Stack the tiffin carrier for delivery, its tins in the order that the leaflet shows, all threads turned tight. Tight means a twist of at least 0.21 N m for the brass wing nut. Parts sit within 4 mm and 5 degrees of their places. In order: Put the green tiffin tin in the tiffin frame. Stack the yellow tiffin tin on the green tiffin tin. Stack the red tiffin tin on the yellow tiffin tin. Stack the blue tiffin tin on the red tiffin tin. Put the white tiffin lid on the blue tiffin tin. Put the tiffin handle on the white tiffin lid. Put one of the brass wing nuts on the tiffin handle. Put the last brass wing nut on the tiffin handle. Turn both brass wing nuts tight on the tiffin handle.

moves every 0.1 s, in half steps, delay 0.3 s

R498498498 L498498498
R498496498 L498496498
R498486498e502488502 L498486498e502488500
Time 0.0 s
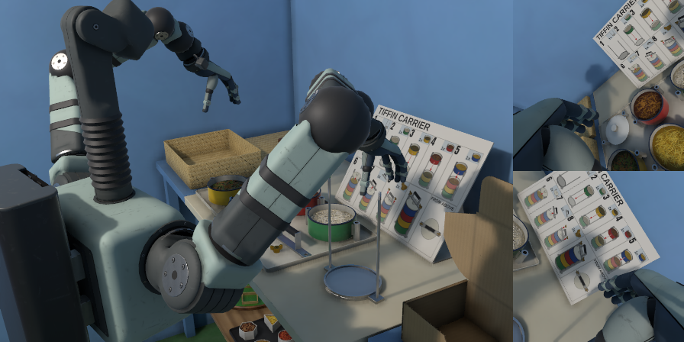C521 R557608492500600499576501565080t513490603i518589604m503590605r489590602e522549411 L474580568499600500424499435081t513510603i518411604m503411605r489410602e395548540

R498474498e502474502 L498474498e502474502
R498462498e502462502 L498462498e502462502
R498454498e499458504 L498454498e504456499
R498444498e497456504 L498444498e507452495
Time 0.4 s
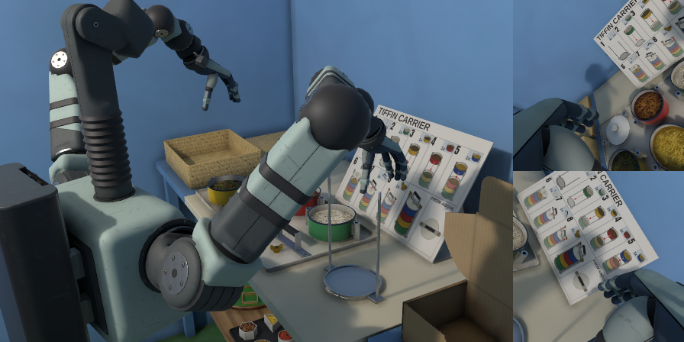C521 R557605492500600499576501565080t513490603i518589604m503590605r489590602e522547410 L474577568499600500424499435081t513510603i518411604m503411605r489410602e395545539

R498448498e497456504 L498448498e507456497
R498456500e499458504 L498456498e504458501
R500460500e501460504 L498460500e504460503
R500458500e502460502 L498458500e504458501
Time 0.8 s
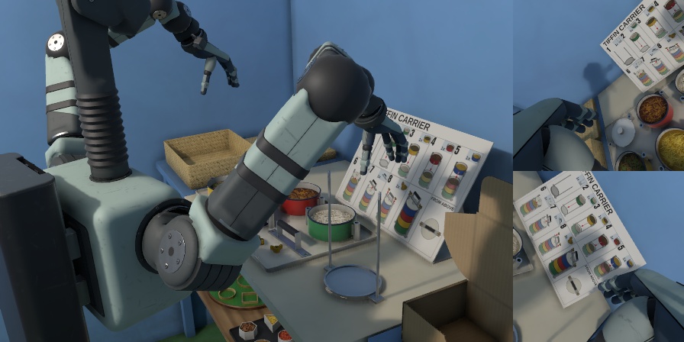C521 R557594492500600499576501565080t513490603i518589604m503590605r489590602e521537410 L474566568499600500424499435081t513510603i518411604m503411605r489410602e396535539

R498458498e502460502 L498458498e504458501
R498456498e502458502 L499456496e504458501
R498456498e502458502 L498456498e504458501
R498458498e502460502 L498458498e502458500
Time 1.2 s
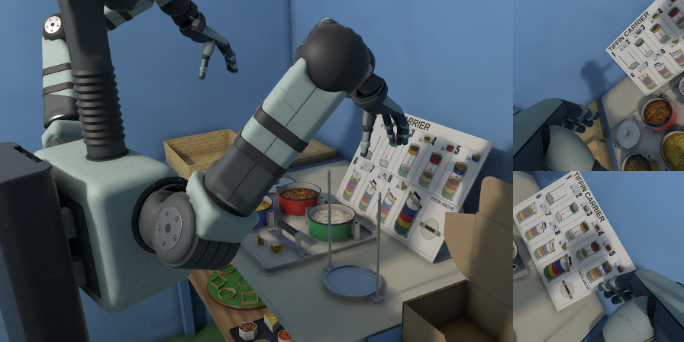C521 R557585493500600499576501565080t513490603i518589604m503590605r489590602e521528411 L474558568499600500424499435081t513510603i518411604m503411605r489410602e396526539

R498460498e502460502 L498460498e502460502
R498458498e502460502 L498458498e504460501
R498458498e502460502 L498460498e504460501
R498460498e502460502 L498460498e502460500
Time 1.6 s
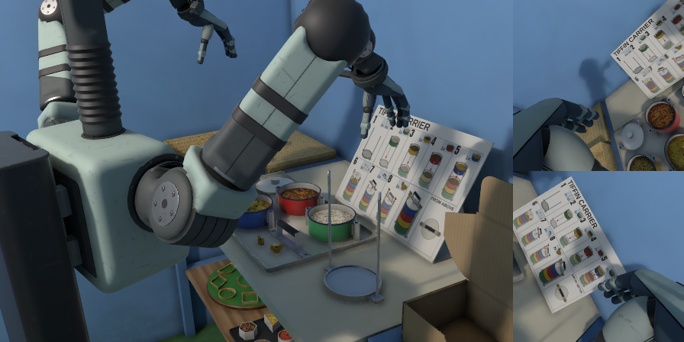C521 R557576492500600499576501565080t513490603i518589604m503590605r489590602e521519411 L474549568499600500424499435081t513510603i518411604m503411605r489410602e395517539

R498462498e504460503 L498462498e502460502
R498470498e506462503 L498468498e499464508
R498482498e506476503 L498482498e501478508
hold
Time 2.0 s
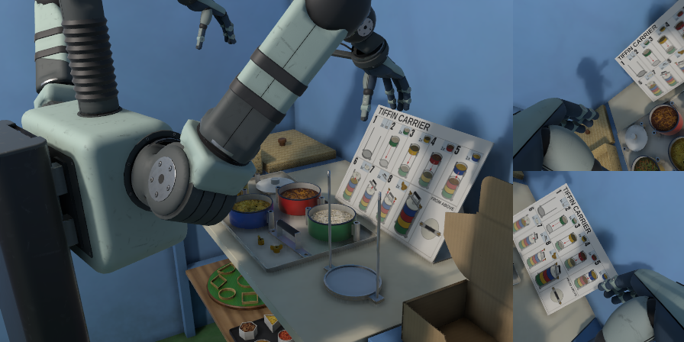C521 R557568492500600499576501565080t513490603i518589604m503590605r489590602e521510411 L474540568499600500424499435081t513510603i518411604m503411605r489410602e395509539

hold
hold
hold
hold
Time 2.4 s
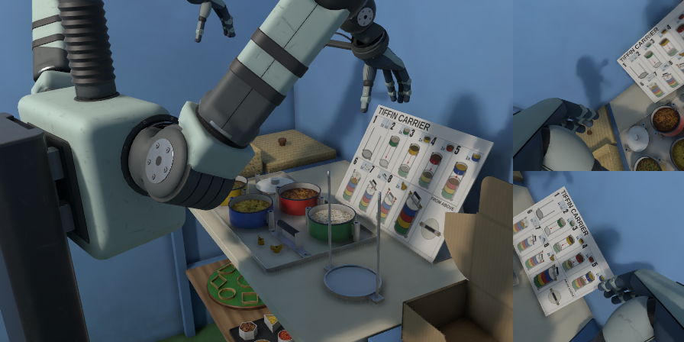C521 R557566492500600499576501565080t513490603i518589604m503590605r489590602e522507411 L474538568499600500424499435081t513510603i518411604m503411605r489410602e395506540

L498496498 B498502493
B495506479
B491512462
B488517448
B486520439
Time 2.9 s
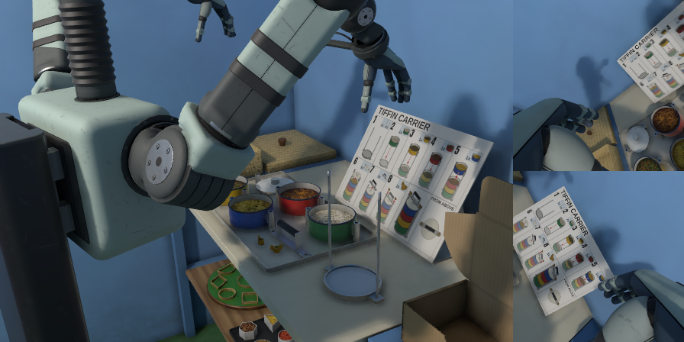C521 R557566491500600499577501564080t513490603i518589604m503590605r489590602e519507408 L476538567499600500423499436081t513510603i518411604m503411605r489410602e396506541

B485521434
B485521433
B486519438
B488516449
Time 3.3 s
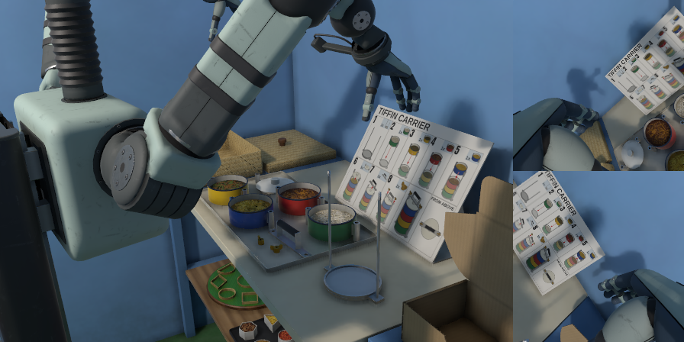C521 R554566471500600499586501551080t513490603i518589604m503590605r489590602e503507395 L486538560499600500414499449081t513510603i518411604m503411605r489410602e404506547

B491512462
B495506479
hold
hold
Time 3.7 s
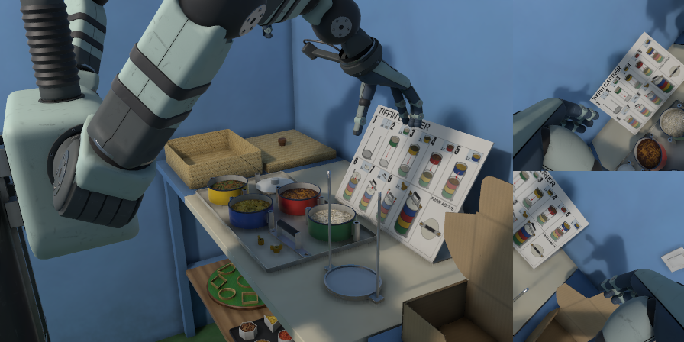C521 R548566451500600499594501535080t513490603i518589604m503590605r489590602e486507386 L496538550499600500407499464081t513510603i518411604m503411605r489410602e413506551

hold
hold
hold
hold
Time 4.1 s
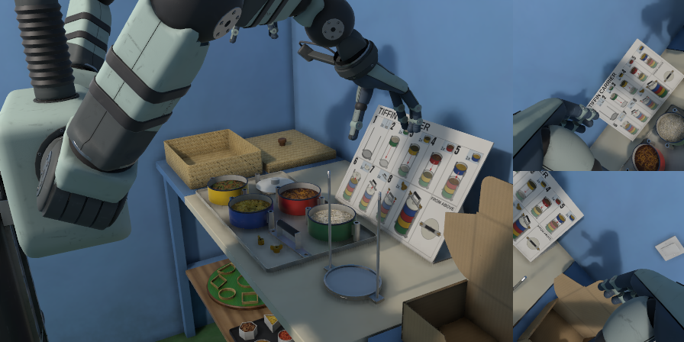C521 R547566449499600499594501533080t513490603i518589604m503590605r489590602e485507385 L498538549499600500406499467081t513510603i518411604m503411605r489410602e413506551

hold
hold
hold
R505498497502492498500 L505522497501500496500t500497501i500503501m500503500r500504500
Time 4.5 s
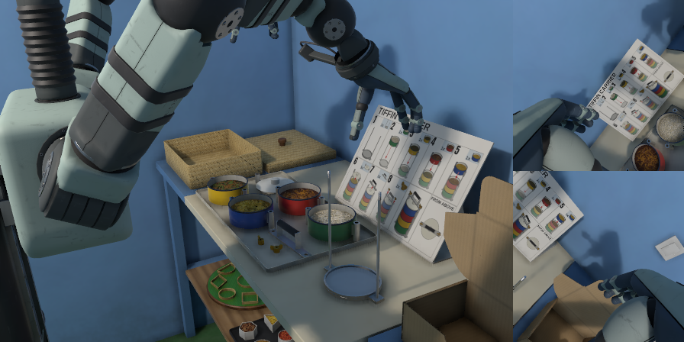C521 R547566449500600499594501533080t513490603i518589604m503590605r489590602e485507385 L497538549499600500406499466081t513510603i518411604m503411605r489410602e413506551

R509496495502482498500 L509548495501500492500t500494501i500507501m500507500r500507500
R513494492502472498500 L515572494503502490500t500490501i500510501m500510500r500510500
R516494490505466497500 L521586493504502488500t500489500i500510500m500511500r500510500
R520496491505464497500 L523596493504502488500t500489500i500510500m500511500r500511500
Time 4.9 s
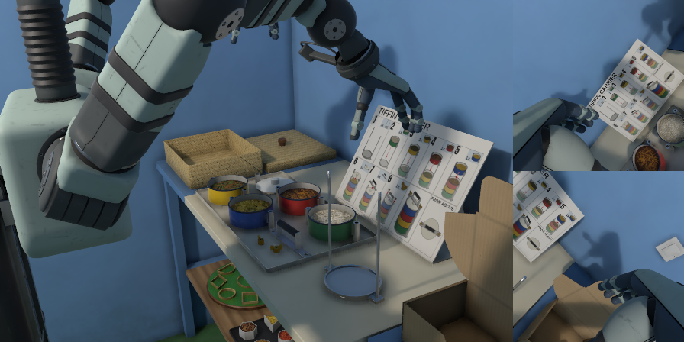C521 R548566448500600500593500537080t513490603i518589604m503590605r489590602e485508383 L498541549501600500406501466081t513509604i518412605m503412605r490412602e413508554

R520496489505464497500 L524598491504502486500t500489500i500510500m500511500r500511500
R520494489505462497500 L523598493504502486500t500489500i500511500m500511500r500511500
R520492491505462497500 L523598493504500486500t500488500i500511500m500512500r500511500
R520494491505464497500 L523600495504500486500t500489500i500511500m500512500r500511500e530546527
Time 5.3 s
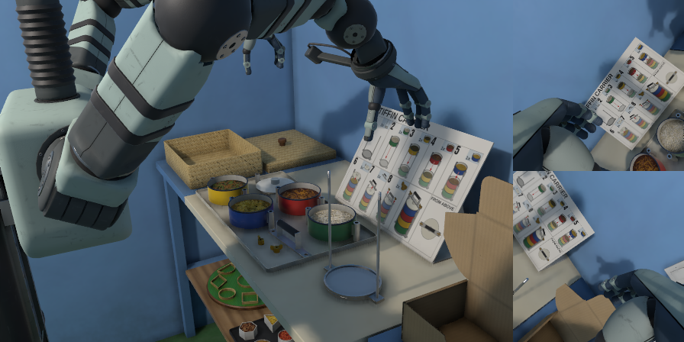C521 R552565447501600503581497559080t513490603i518589604m503590605r489590602e487513377 L503560548509600504406510468058t513496604i518426605m503425605r490425602e414516562

R520496491505464497500 L523598495504502486500t500490500i500511500m500512500r500512500
R520494491505464497500 L523598495504502486500t500491500i500506500m500505500r500505500
R519494493505464497500 L521598495504502486500t500497500i500505500m500505500r500505500
R520494491505464497500 L521600495504502486500t500496500
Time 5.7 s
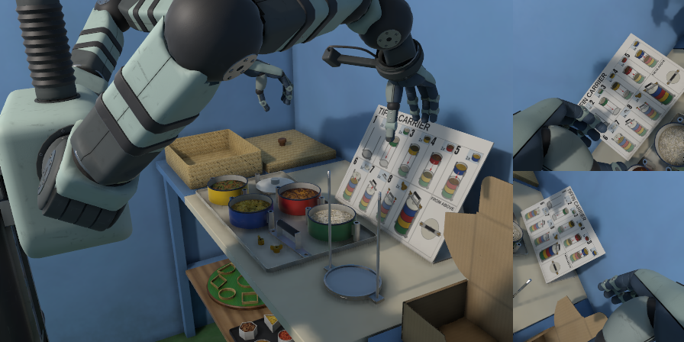C521 R556564445502600506562494579080t513490603i518589604m503590605r489590602e489517375 L509582547519598507407520469031t513483605i518439606m503439605r490438602e420525567

R520496491505464497500 L523598495504500486500t501493498i500506499m500504499
R520494491505462497500 L525598496504500486500t500499500i500501500m500501500
R520494491505464497500 L523598495504502484500t499500500e537570512
R519496493505464497500 L523598497504502484500e537576508
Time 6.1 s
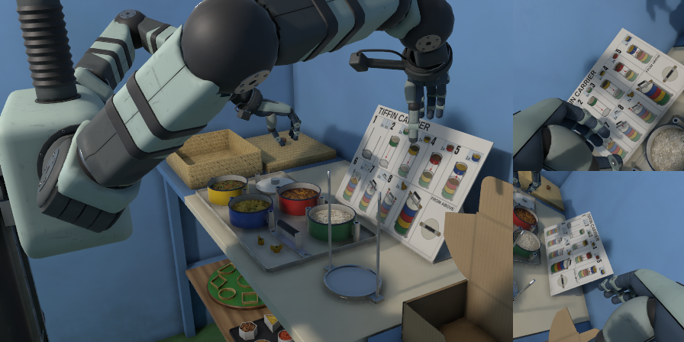C521 R561563444502599510538490592080t513490603i518589604m503590605r489590602e493519377 L515603546528596509409529472019t513477605i518445606m503446605r490445602e429535570

R517496492505466497500 L522596499504502486500t500501500e543572498
R513496494502472498500 L523594497506502487500e550566489
R509496493502480498500 L521586495506502487500
L517570494504502488500
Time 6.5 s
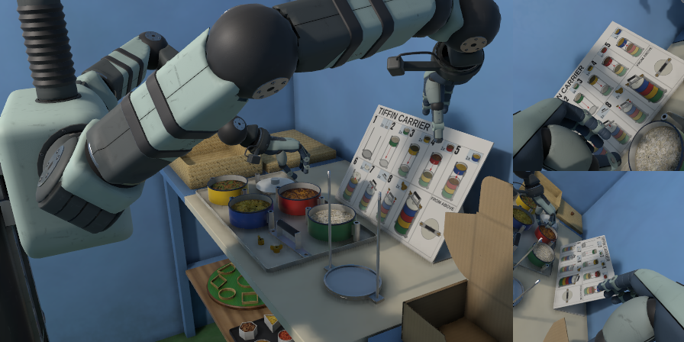C521 R566562442501599514511486598080t513490603i518589604m503590605r489590602e499523384 L521625545537592512412539473017t512475604i518446606m503446605r490445602e437550571

R496500497500498500500 L513548496501502490500
L505526497
R494498499500500500500
hold
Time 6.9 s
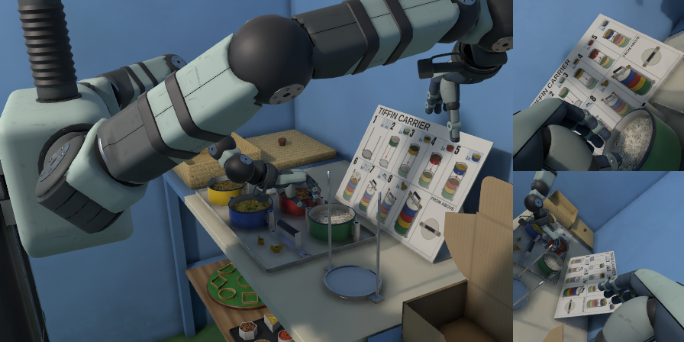C521 R568562442500599516499484599080t513490603i518589604m503590605r489590602e501524387 L526642544544589514415546476017t513476604i518446606m503446605r490445602e447561566

R498498500
hold
hold
hold
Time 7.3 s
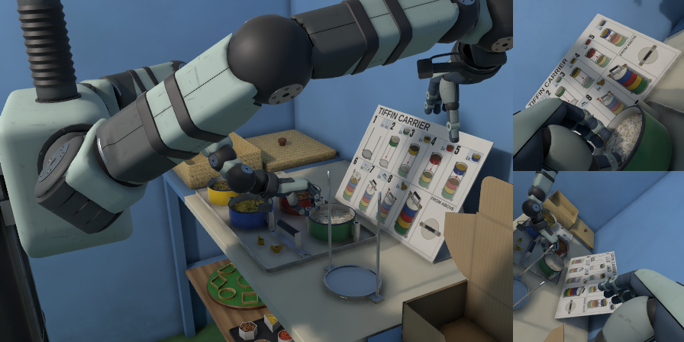C521 R568562441500599516498484599080t513490603i518589604m503590605r489590602e501524387 L527644544546588514416548476017t513476604i518446606m503446605r490445602e448562566

hold
R494498499
R492496499 L496498499
hold
R496498499
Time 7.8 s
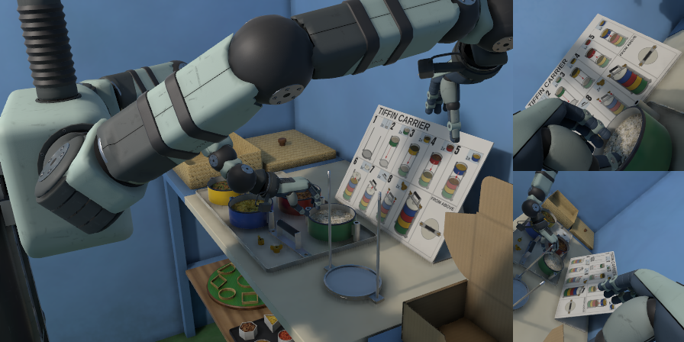C521 R568562441500599516498484599080t513490603i518589604m503590605r489590602e501524387 L527644544546588514416548476017t513476604i518446606m503446605r490445602e448562566

hold
hold
L496518499
L496536499502500500500
L496542497
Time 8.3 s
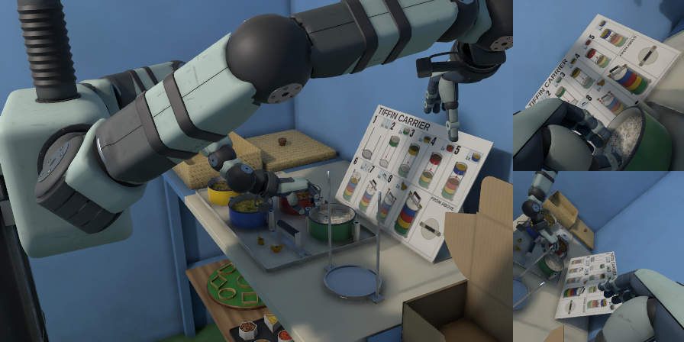C521 R568561441500599516499484599080t513490603i518589604m503590605r489590602e501524387 L527644544546588514416548476017t513476604i518446606m503446605r490445602e448562566

L498534498
L496520499
hold
hold
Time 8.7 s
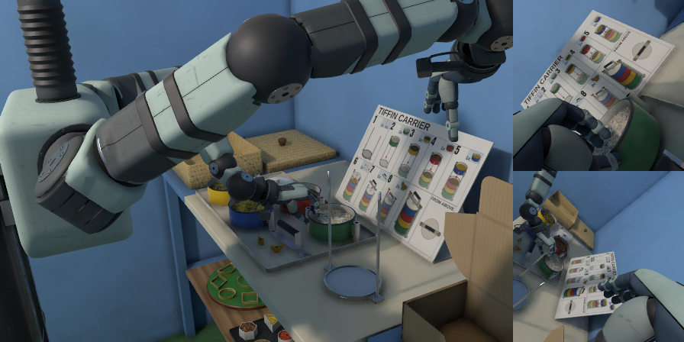C521 R568561441500599516499484599080t513490603i518589604m503590605r489590602e501524387 L526651543546588514415548476017t513476604i518446606m503446605r490445602e452567563

L498498500
Lt500499500i500503500m500502500r500502500
Lt500496500i500506500m500505500r500505500
Li500506500m500505500r500505500
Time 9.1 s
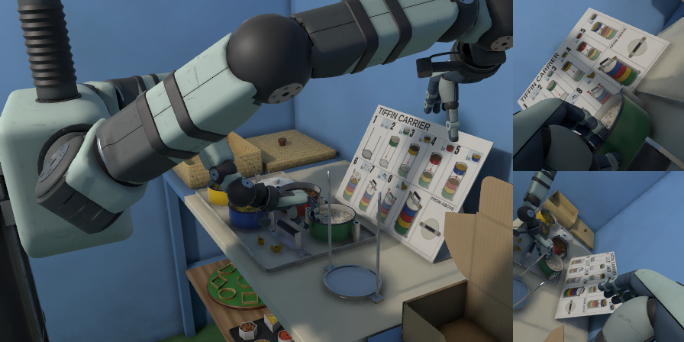C521 R568561441500599516499484599080t513490603i518589604m503590605r489590602e501524387 L526653544546588515415548476017t513476604i518446606m503446605r490445602e452567563

Lt500496501i500506500m500505500r500505500
Lt500496500i500507500m500506500r500505500
Lt500496500i500505500m500505500r500505500
Lt500494500i500501499m500506500r500506500
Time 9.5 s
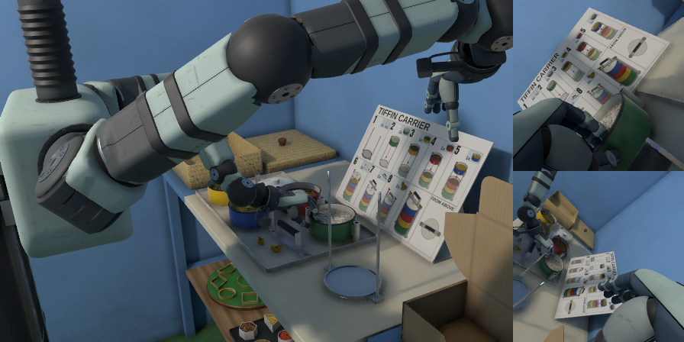C521 R568561441500599516499484599080t513490603i518589604m503590605r489590602e501524387 L526653544546588515415548476008t513472604i518452606m503451605r490450602e452567563

Lt500491497i499509497m500502499r500506499
Lt503475488i498519492m500506496r501504498
Lt506462475i498527485m501510493r501507497
Lt507458471i497527484m501510493r501507497
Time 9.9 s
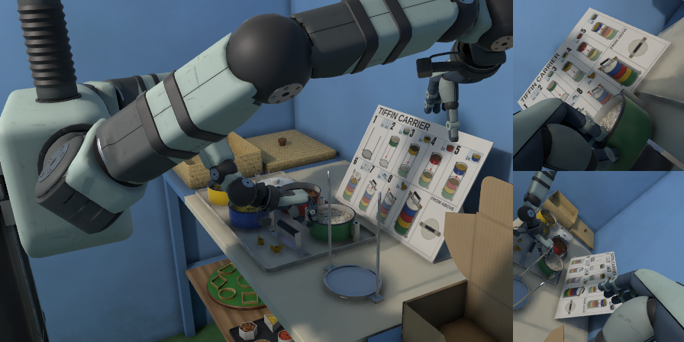C521 R568561441500599516499484599080t513490603i518589604m503590605r489590602e501524387 L526653544546588515416548476003t513471605i518453607m503456606r489455603e452567563

Li497526485m500511494r501506497
Lt506461473i497526485r501507497
Lr501506497
Li497528484r501505498
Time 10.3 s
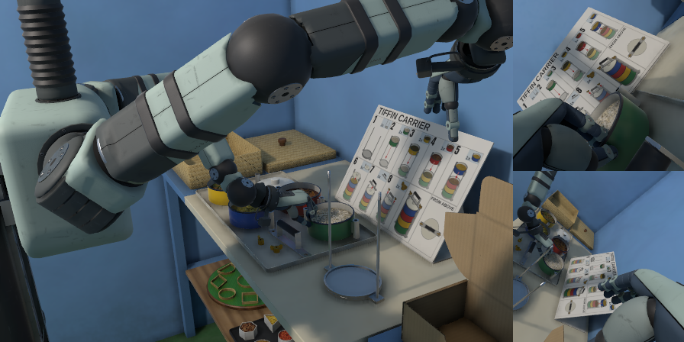C521 R568561441500599516499484599080t513490603i518589604m503590605r489590602e501524387 L526653544545588514415547476000t514467604i518456606m504458604r489457602e452567563

L498494500
L498474500
L498448498e479474517
L501420496
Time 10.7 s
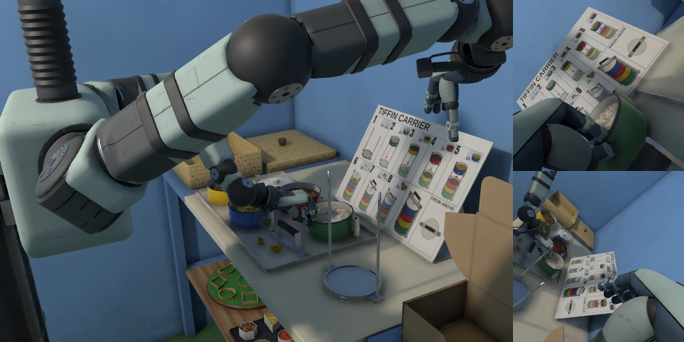C521 R568561441500599516499484599080t513490603i518589604m503590605r489590602e501524387 L526653544545588514415547476000t515468604i518456606m506458604r490457602e452567563

L501404490
L507396479500504498500
L511400469500506500500
L515402464500508500500
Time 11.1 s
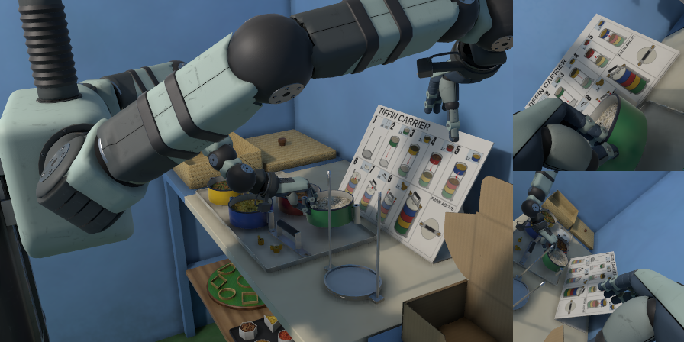C521 R568561442500599516499484599080t513490603i518589604m503590605r489590602e501524387 L527638543545588514415547476000t515468604i518457606m506459604r490458602e446558567

L518402460500508500500
L519402456502508500500
L515406452502508500500e511456479
L512410445502510502500
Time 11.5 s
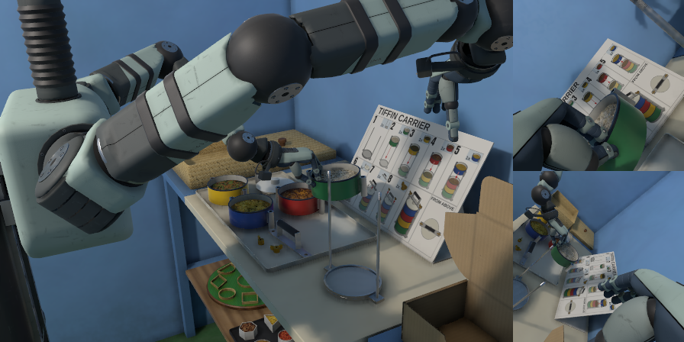C521 R568561441500599516499484599080t513490603i518589604m503590605r489590602e501524387 L530618536546588511414547481000t515468604i518456606m506459604r490458602e442548568

L509414437502512502500
L507422428500514502500
L502432419500516502500t503461474
L495446412502516502500
